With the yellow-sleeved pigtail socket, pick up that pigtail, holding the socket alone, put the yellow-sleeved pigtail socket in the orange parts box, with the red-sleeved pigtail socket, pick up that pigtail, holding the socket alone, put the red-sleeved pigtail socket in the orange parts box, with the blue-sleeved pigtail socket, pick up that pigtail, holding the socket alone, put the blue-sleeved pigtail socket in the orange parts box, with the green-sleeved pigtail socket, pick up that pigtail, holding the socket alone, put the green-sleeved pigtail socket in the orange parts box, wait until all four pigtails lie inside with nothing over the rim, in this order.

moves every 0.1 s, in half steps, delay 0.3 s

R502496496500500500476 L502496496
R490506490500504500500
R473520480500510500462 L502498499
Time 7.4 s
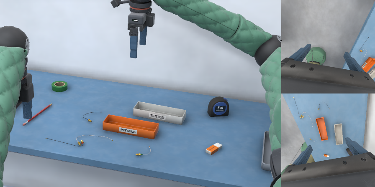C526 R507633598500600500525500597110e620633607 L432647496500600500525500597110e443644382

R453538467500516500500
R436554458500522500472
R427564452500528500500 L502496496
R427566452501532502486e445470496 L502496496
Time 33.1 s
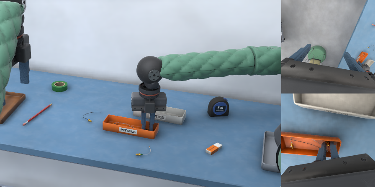C526 R517698585500600500600500505014e642638605 L432622496500600500525500597110e443619382

hold
hold
hold
hold
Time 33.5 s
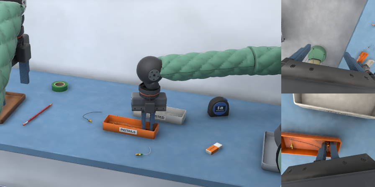C526 R517698585500600500600500505014e642638605 L432622496500600500525500597110e443619382

hold
hold
hold
R500472497
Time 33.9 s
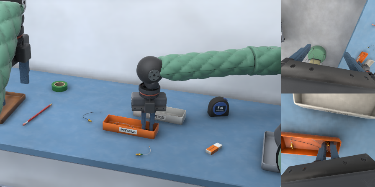C526 R517698585500600500600500505014e642638605 L432622496500600500525500597110e443619382

R497448500500498500506
R473434507500486500500
R445434516500474500500
R419452525500468500500
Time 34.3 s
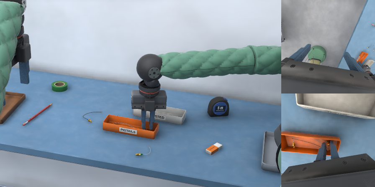C526 R517695585500600500600500505014e642638605 L432622496500600500525500597110e443619382

R407476529500466500500e398442516
R399486532502464499500e391434514
R399490532501464502500e392436508
R402496533501462502500e392446503
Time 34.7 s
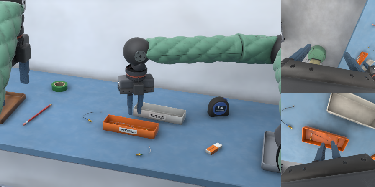C526 R503684589500600499597500524020e631631607 L432622496500600500525500597110e443619382

R405502530501462502500
R417506526501464502500 L503496498
R434510522501466502500
R456512515501466502500
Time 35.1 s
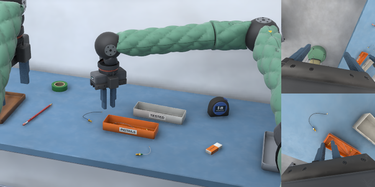C526 R481683596501600500586500550020e610619609 L432622496500600500525500597110e443619382

R473510507501468502500
R490504503501482502500
R499498498501494502500
hold
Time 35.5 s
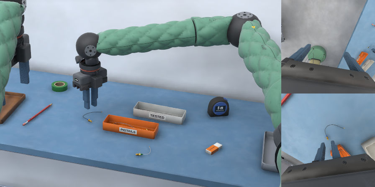C526 R468686601501600500570500571020e595614608 L432622496500600500525500597110e443619382

hold
hold
hold
L502498496
R504496499
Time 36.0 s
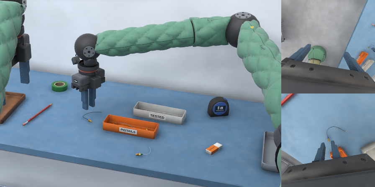C526 R467687601500600500566500575020e593615608 L432622496500600500525500597110e443619382

hold
hold
hold
hold
hold
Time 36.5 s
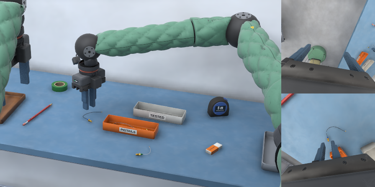C526 R467687601500600500566500575020e594615608 L432622496500600500525500597110e443619382

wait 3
R502520496
R501542494e474506499
R502550496e474508499 L502496499
R502542496e476504498
R503530498e479506498
R502514496
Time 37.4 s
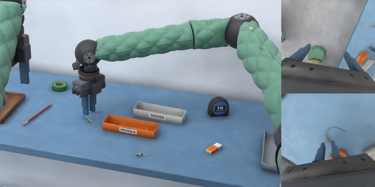C526 R467692601500600500566500575020e593616608 L432622496500600500525500597110e443619381

R502502496
hold
R502496499
R502496499500500500487
